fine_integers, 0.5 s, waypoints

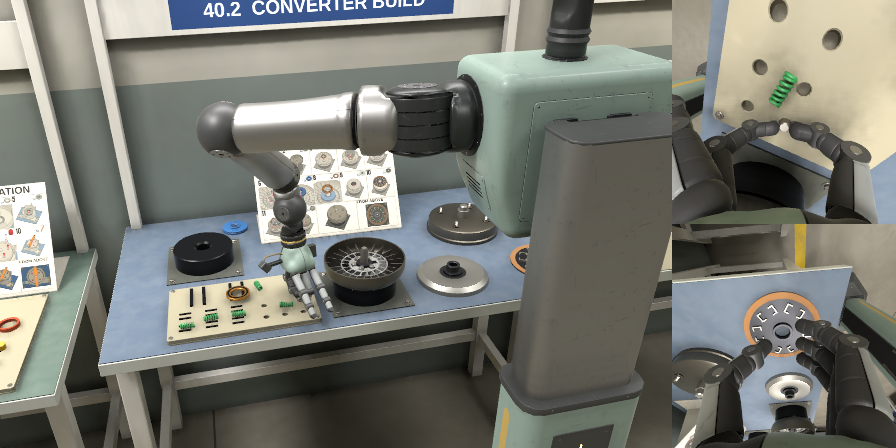R 400 -329 123, -3 14 -99, -100 -1 3, 27, tips 0 -23 145, 23 22 146, 0 21 146, -23 22 146. L 371 406 2, -14 -3 -99, 93 34 -14, 10, tips 0 15 129, 23 -103 129, 0 -12 131, -23 -103 129. Base. Camera -803 555 827, 87 -18 -47, -21 -98 -2
40015,-32887,12281,-21639,21553,1845,2670,0,-2310,14472,2303,2161,14610,0,2130,14627,-2303,2152,14619,37122,40600,225,-17437,-24940,1601,959,0,1485,12876,2303,-10302,12867,0,-1243,13081,-2303,-10256,12928,0,0,0

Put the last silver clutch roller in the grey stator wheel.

40004,-32899,12289,-21573,21593,1773,2696,0,-2320,14481,2303,2171,14604,0,2077,14561,-2303,2162,14614,37078,40545,662,-17498,-24938,1618,0,0,1098,12697,2303,-9901,13219,0,-483,12803,-2303,-10056,13078,-15,-7,0
